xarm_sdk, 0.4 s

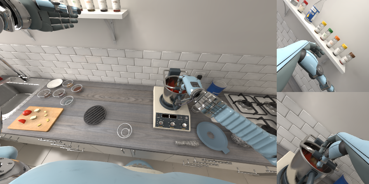R 504 -202 318, 30 0 -95, 95 -1 30, 32, tips 16 64 127, 25 112 127, 6 112 127, -11 114 122, -27 115 106. L 500 284 659, 60 -78 -14, -77 -62 14, 108, tips 16 -23 126, 25 -155 127, 7 -155 127, -11 -156 122, -28 -156 103. Camera 90 8 711, 67 7 -74, 11 -99 0
right.set_servo_cartesian([503.9, -201.7, 317.8, 162.7, 0.0, 89.7])
right.set_gripper_position(249)
right.move_thumb(16.5, 64.2, 126.7)
right.move_index(24.8, 112.2, 127.4)
right.move_middle(6.4, 112.5, 127.3)
right.move_ring(-11.2, 113.6, 122.4)
right.move_little(-27.4, 115.4, 105.9)
left.set_servo_cartesian([500.0, 284.3, 659.4, 136.7, -78.6, -8.5])
left.set_gripper_position(850)
left.move_thumb(16.1, -22.8, 126.3)
left.move_index(24.9, -155.2, 127.3)
left.move_middle(6.5, -155.1, 127.3)
left.move_ring(-11.4, -155.8, 122.5)
left.move_little(-28.0, -155.7, 103.1)

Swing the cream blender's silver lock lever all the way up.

right.set_servo_cartesian([504.8, -202.8, 313.4, 162.6, 0.0, 89.6])
right.set_gripper_position(187)
right.move_thumb(16.5, 64.0, 126.6)
right.move_index(24.8, 104.2, 127.4)
right.move_middle(6.3, 104.4, 127.4)
right.move_ring(-11.2, 105.5, 122.5)
right.move_little(-27.4, 107.3, 105.9)
left.set_servo_cartesian([500.0, 284.0, 659.4, 136.7, -78.6, -8.5])
